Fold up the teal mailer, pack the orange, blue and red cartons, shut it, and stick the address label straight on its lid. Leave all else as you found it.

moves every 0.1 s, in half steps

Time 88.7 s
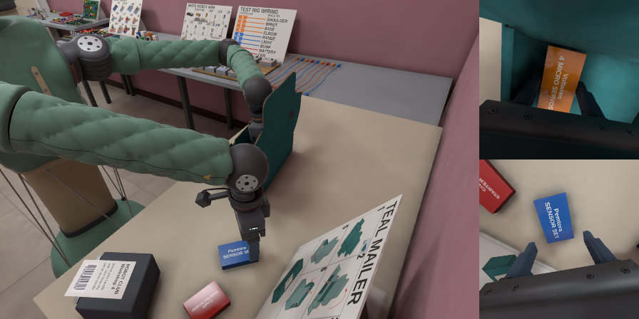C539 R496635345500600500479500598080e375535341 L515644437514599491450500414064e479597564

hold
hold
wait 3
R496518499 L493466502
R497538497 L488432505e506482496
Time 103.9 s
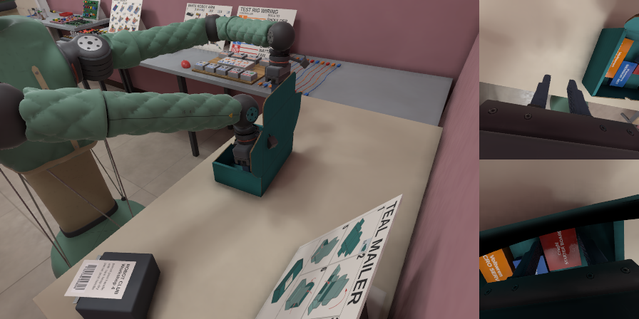C539 R503643409514599491451499413064e389551354 L525618477494599487451485414030e463578592

R486428504e496472505 L485500436504500487500
R482404503503496499500e489456501 L480502412506500481500
R479398501503490499495 L480508401507498479500
R476412484508476496500 L487524403506498481500
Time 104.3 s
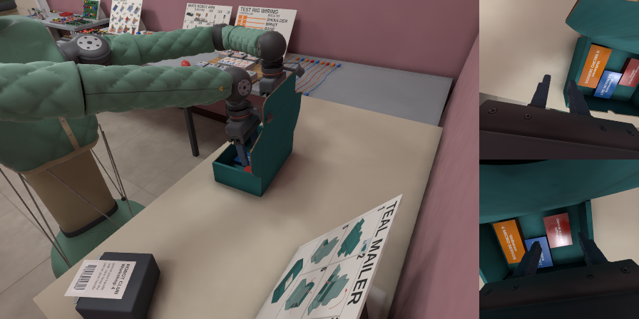C539 R499623409516598493456501410064e384540351 L521621457507599491450496413030e471584580

R474444464513460494481 L501542420502500486500e537538432
R472470443514442490500 L512560445502500492500e524532451
R469484433516430484486 L517568466e516532465
R467494428517426480500 L516560482e510526476
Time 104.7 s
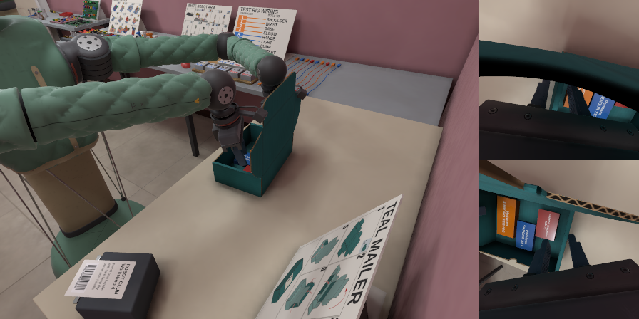C539 R494617396524596514501514401031e371545332 L525635447512599493450500413030e477591570

R468494429516426476486 L512542489499500497470
R472492430514428471500e442594426 L505518497
R479490430513430466491e448594441
R493486430512430462500
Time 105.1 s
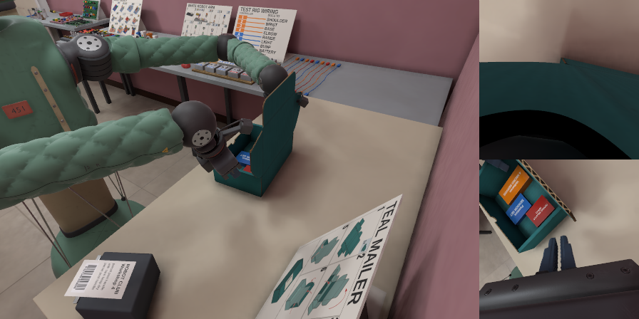C539 R489616380531587539556517419007e356563313 L526639446513599493450500413009e477593569

R511488434511434459493
R531488445509444461500
R544488455507456466500e529570522 L498498499500500500500
R553490479506472477500e549540537
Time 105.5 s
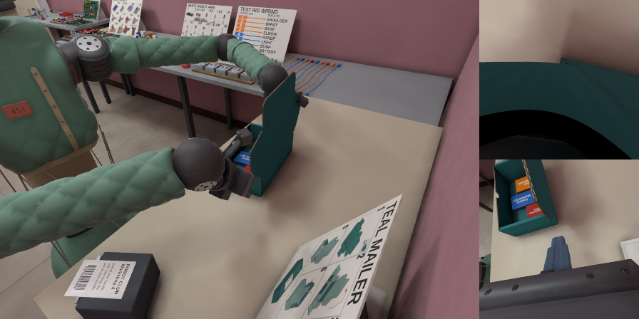C539 R497614369534575557585502447000e354581311 L526639446513599493450500413009e477593569

R556492501502488486500e557526546
R548494526500496494500e560516549
R536496543e555502545
R527498547
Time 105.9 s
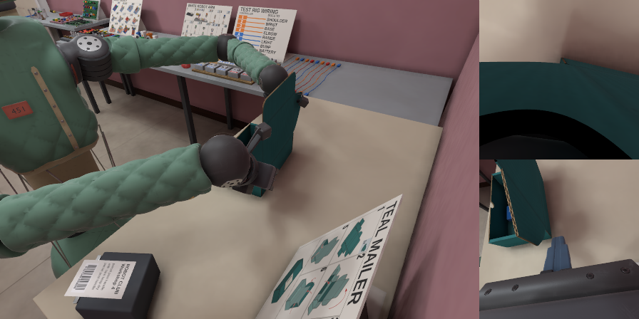C539 R507613375534573559587499451000e363583318 L526639446513599493450500413009e477593569

R517496539
R507494523
hold
hold
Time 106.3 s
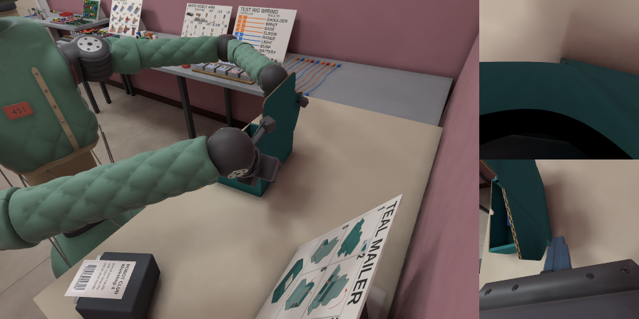C539 R509613379535573559587499450000e366583321 L526639445513599493450500413009e477593569

R497496501
hold
hold
hold
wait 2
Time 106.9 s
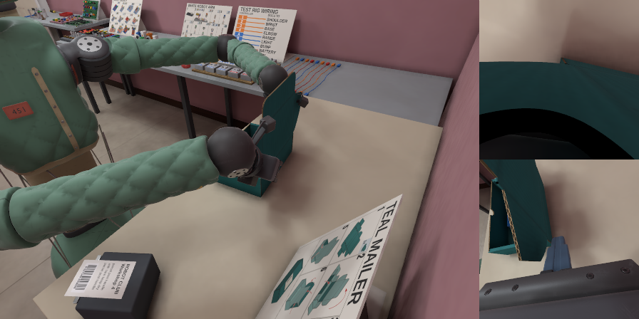C539 R509613379535573559587499450000e366583321 L526639445513599492450500413009e477593569

R473496504497500495500 L498500499
R451496509496500492515 L498504499
R451496509496500492500 L496506499
R465496512500500494532e483506486 L498508499
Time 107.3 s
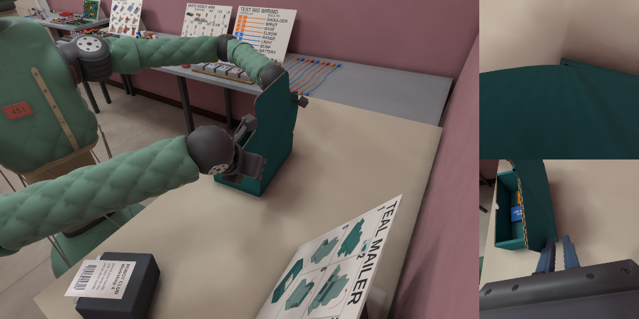C539 R501613381539573557586493450024e359584315 L526639445513599492450500413009e477593569

R475498517
R483500520503498497519
R493500527506498500500
R501498530508498502507
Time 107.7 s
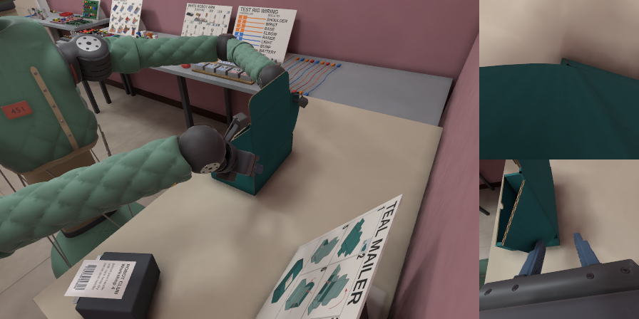C539 R499613385539570559586494450055e357585313 L526639445513599492449500414010e477593569

R512494540508498502500
R521492545510500503500 L498508499
R525490546510500501500
R524490543511500499480e539520536
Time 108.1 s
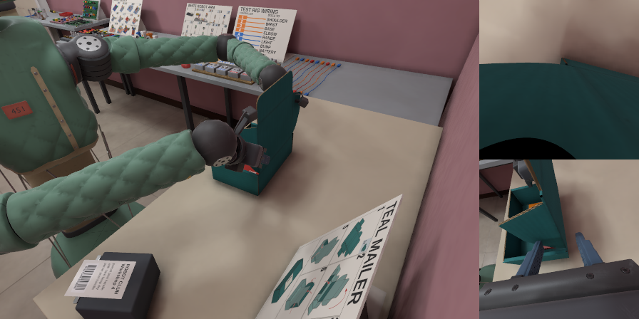C539 R503612394537567564587499451056e362587318 L526639445513599492450499414009e477593569

R524490535511500497500e532518531
R524490529512500495461
R522494518511502493500
R517494512508502494481
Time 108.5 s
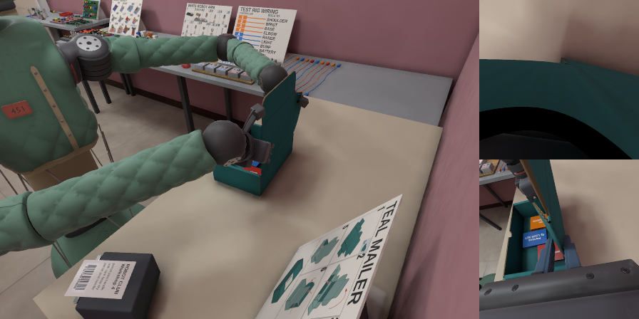C539 R509611398540561569587500450008e366591322 L526639445513599492450499413009e477593569

R511496506506500496500
R505496504 L496508499502500501515
hold
R503496503
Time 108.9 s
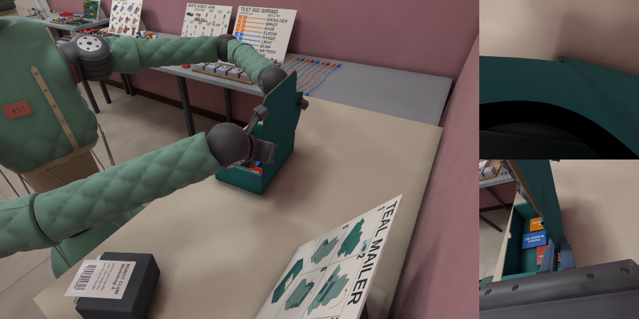C539 R510611399540559570587500451006e367593324 L526641445512599493450500413024e477593569

hold
L496488501
R494494498 L492462504
L490432505
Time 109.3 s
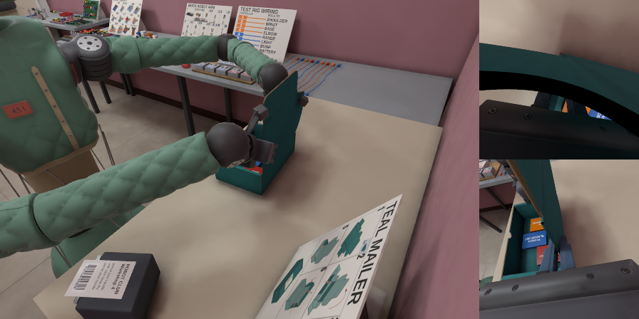C539 R510611399540559570587500450006e367593323 L525636446512599493450500413024e477593569

L491412510497506501500
L493408515495514503497
L503430524490530505500
L514454530485548508500
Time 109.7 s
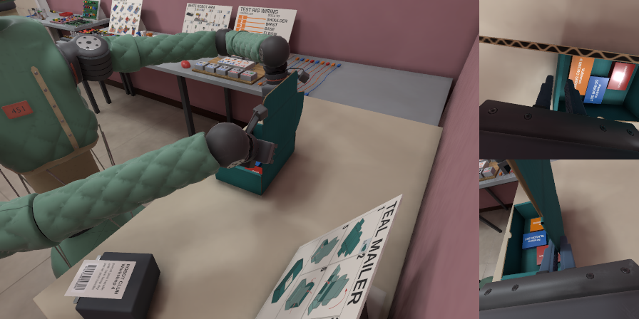C539 R510611399540559570587500450006e367593323 L526619450507599485436494424021e476588572

L523476539481562506496
L527488540475568505492
L528492538472570503500
L530492537468570500496
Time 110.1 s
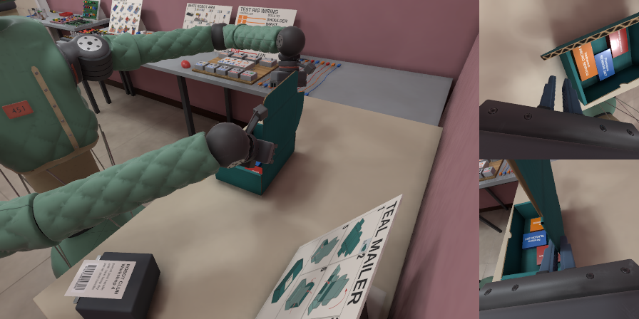C539 R510611399540559570587500450006e367593323 L532617458492594467407480468008e470584582

L533490528466570495500
L538486519463568492500
L542488507459564491500e512512481
L544486500458562488492e522520465
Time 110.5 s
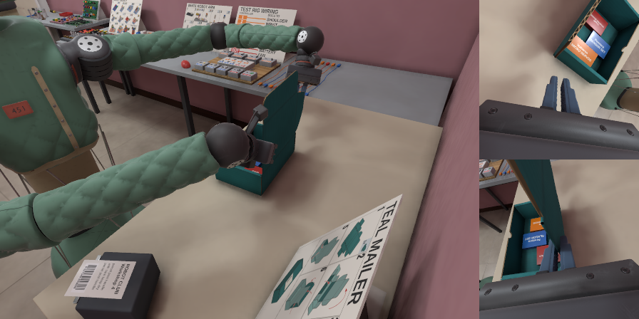C539 R510611399540559570587500450006e367593323 L541615462475582448404485523000e469584584

L544484487463552486500e529536450
L541490478468540488500e534540440
L532492460480526491500
L519492447491512495500
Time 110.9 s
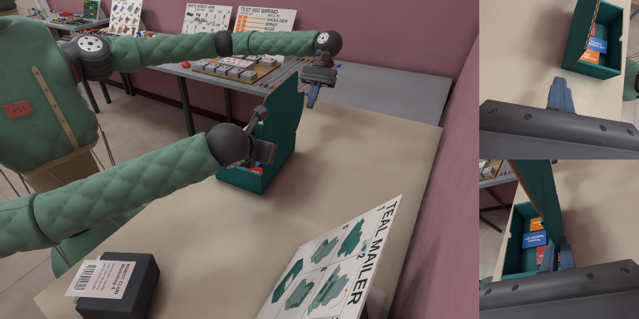C539 R510611399540559570587500450006e367593323 L550614455466573441413499549000e475590574

L498494442497504497500
L479494447
L471494455
L471496465
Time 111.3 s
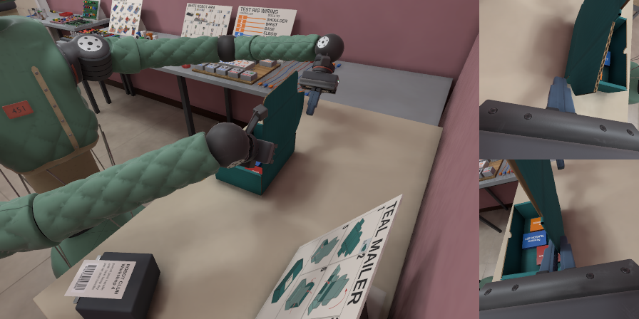C539 R510611399540559570587499450006e367593323 L547614444466573441413500550000e478593568

L483498482
hold
L498496499
hold
hold
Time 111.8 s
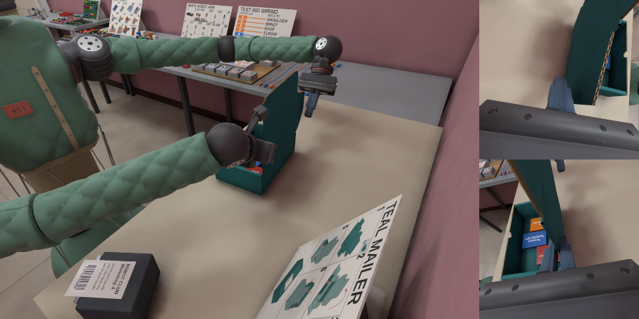C539 R510611399540559570587500450006e367593323 L546614443466573441413500550000e478594567

hold
L497494501
L497494503
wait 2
L496496499
hold
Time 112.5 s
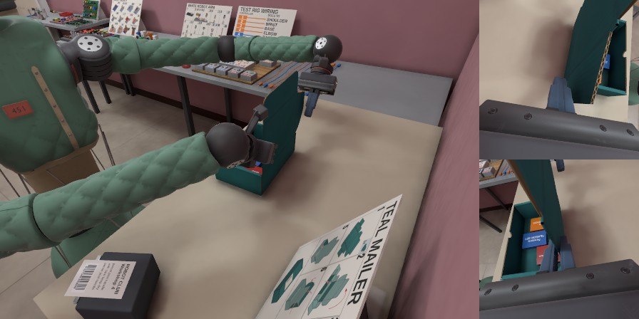C539 R510611399540559570587500450006e367593323 L545613443466573441413500550000e478593567

L494496506500502500500
L489496522500506500500
L484496529500506500515
L479496525497504501500
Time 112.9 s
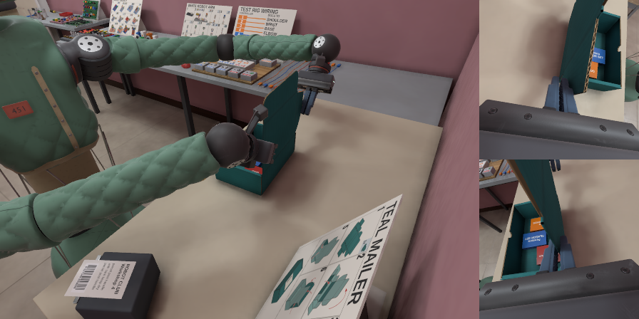C539 R510611399540559570587500451006e367593323 L543614447464573442415500553013e477593570

L475496517497500503528
L474496508497500503500
R499496496 L473496500495500503520
L472494489
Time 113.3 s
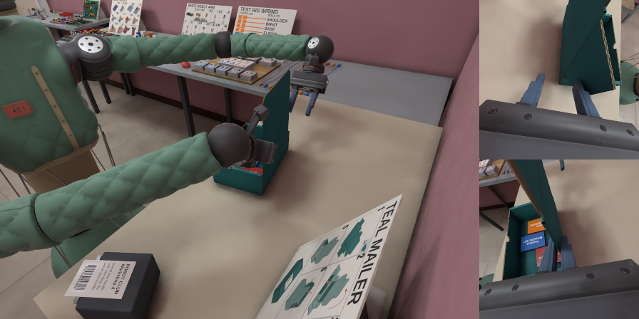C539 R510611399538559571588500453008e367593324 L539614448463570439415500552050e474591575

L469492479495502503506
L465490465495502503500e511510478
L467490460494500504500
L467488458492500506500
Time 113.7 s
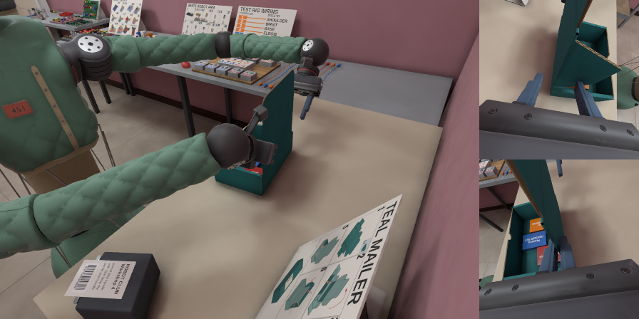C539 R510611398539559571587500451006e367593323 L532612441461567437415500553055e474591574

L473490460490500505481
L481490462490500505500
L490492467492498506464
L495494475492498506500
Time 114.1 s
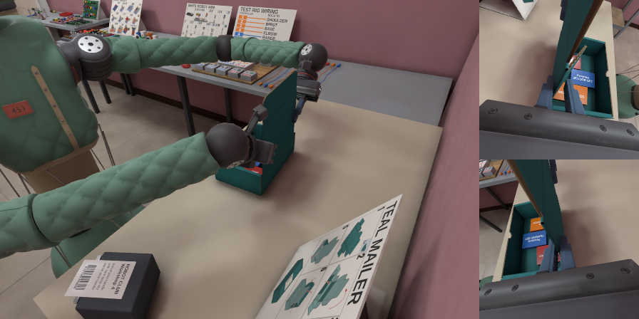C539 R510611398540559570587500451006e367593323 L530611434458561433415500552017e476594571

L499494483492500504481
L501494490495500503500
L500494494
hold
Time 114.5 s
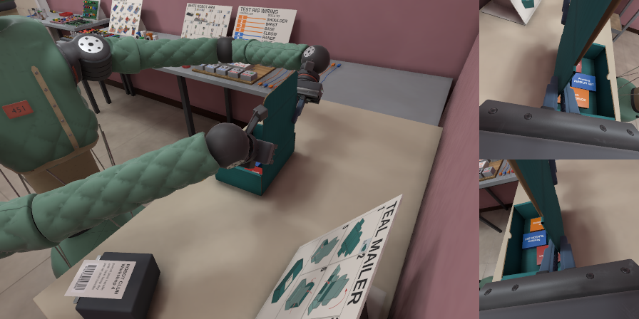C539 R510611398540559570587500450006e367593323 L530611433457559431415500553007e476595570

L497496497
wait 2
L491490508498498499523
L491484520498498499527
L504466539
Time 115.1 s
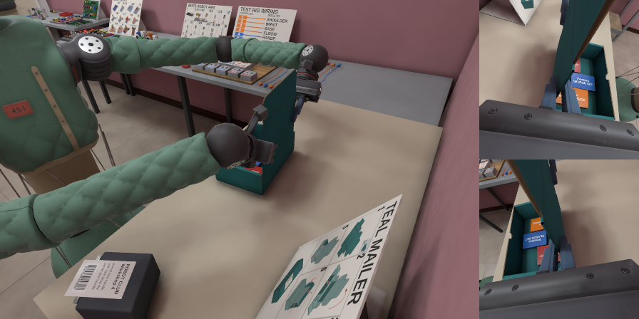C539 R510611399540559571587500451006e367593323 L530610434458559431415500553021e475594572

L521446553503500499527
L524424548508498490500
L520406536516494478500e509470490
L504396506526490466500
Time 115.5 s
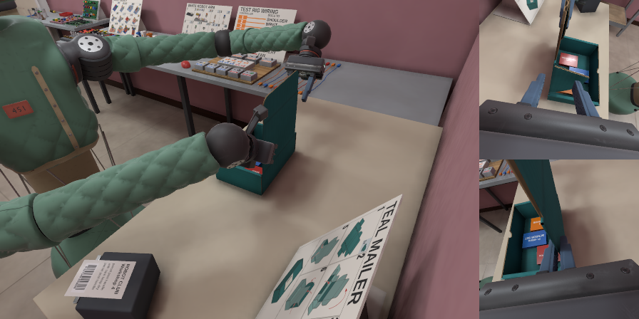C539 R510611399540559570587500450006e367593323 L535596444464566434414504551048e474588575

L487394475533488456500
L470418444537490451500
L455438424539490450503
L442456412541490452500
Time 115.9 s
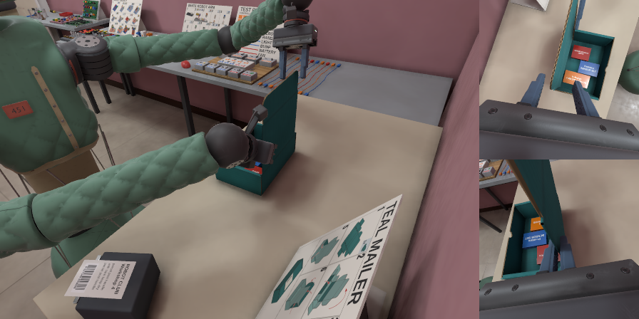C539 R510611398540559570587500450006e367593323 L529578434496589454414521548048e482584561

L437464408539490452500
L441472416534490459500e538478382
L452480434529492468500
L479508462516496482500
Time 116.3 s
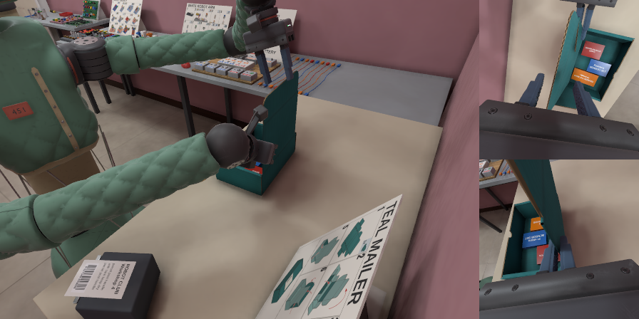C539 R510611399540559570587500450006e367593323 L518572416526594479419533549051e490579538

L500536481506500494475
L504534499
L494516504500500500460
L483504507498500499465
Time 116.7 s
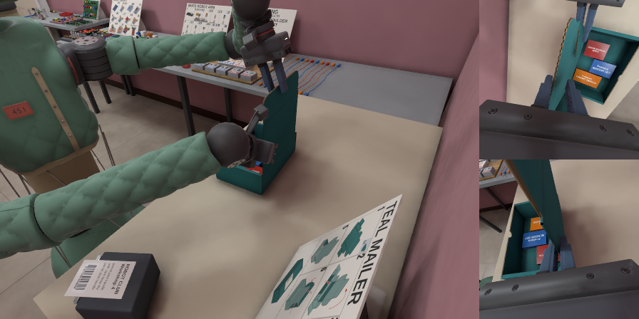C539 R510611399540559570587499451006e367593323 L519579415529594482420534549014e490581537

L476502509497500497500
L478506510486500479500
L480510510472500455500
L481512515465500447500
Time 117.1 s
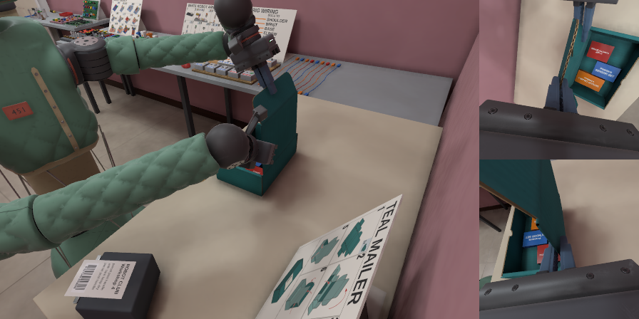C539 R510611398540559570587499451006e367593323 L514580416544586473427552545002e487582547

L481516513465500445500
L482518509467500447500
L485520506470500450500e470514566
L488520505471500453500
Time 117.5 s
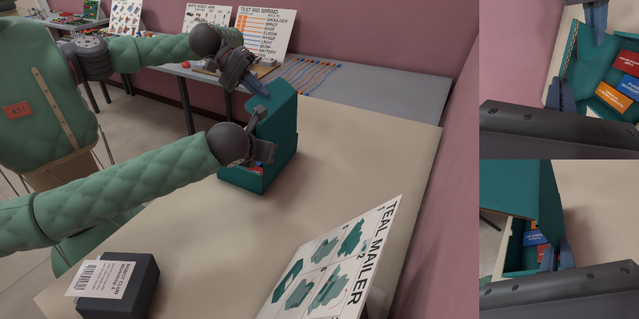C539 R510611399540560569587499451006e367592323 L511584419573552454456586527002e480586565

L488520505476500458510
L488520505479500466500
L485522506483500474524
L485534506495500490500
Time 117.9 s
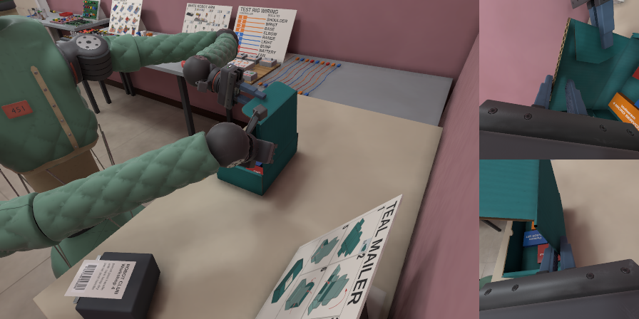C539 R510611399540559570587499451006e367593323 L509588420583522448481598511028e476589573

L490544505504500506500
L496548501512500516500
L501544496517500525500
L508538494518500529500
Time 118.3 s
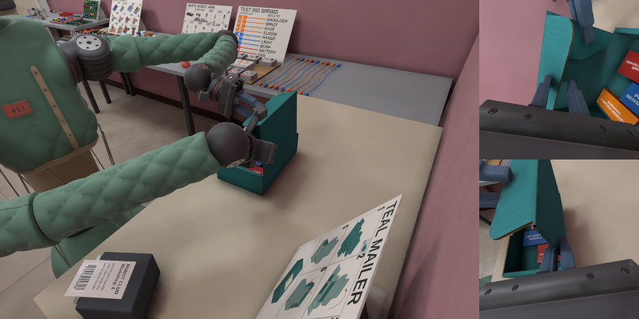C539 R510611399540560570587499451006e367592323 L509598420580533450472594518028e476590572

L511532491518500529500
L514526490517500525500
L512516489514500521500
L511510493512500516500
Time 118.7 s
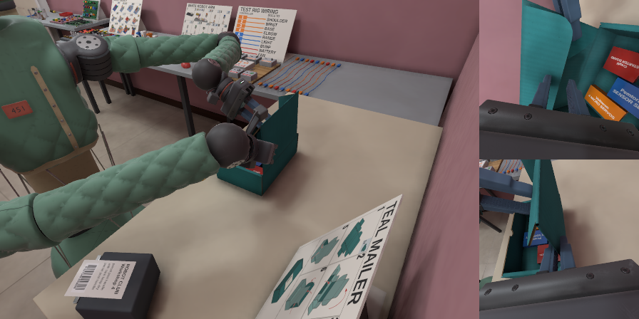C539 R510611399540559570587500450006e367593323 L512603418572552455455585527028e478590567

L508506494507500511500
hold
hold
hold
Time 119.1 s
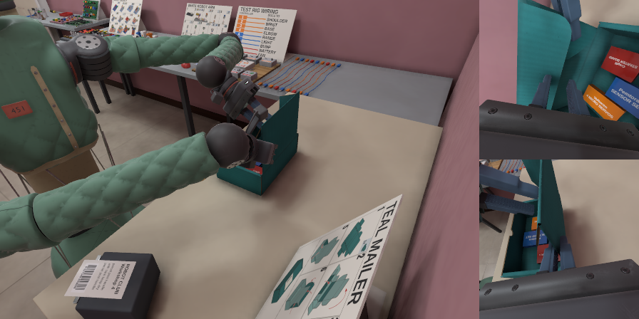C539 R510611399540559570587500450006e367593323 L513604417570557456452582530028e479591566

R485490499500500500524 L474488515512500516500
R474484496500500500528 L450470530522500535503
R464474474 L445444533529498545500e519472468
R461474452500498500533e474496477 L453424527533498553510
